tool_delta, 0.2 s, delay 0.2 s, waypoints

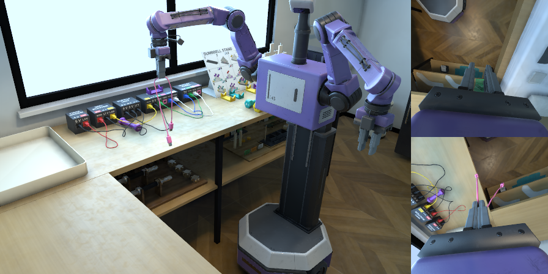R -182 438 1447, 0 100 0, 51 0 -86, 3. L 499 525 975, 0 100 1, 64 0 -77, 24. Base. Camera 801, 0 45 89, 100 0 0

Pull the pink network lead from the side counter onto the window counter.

R534434511500500558497 L500499500500499500500 B500500500
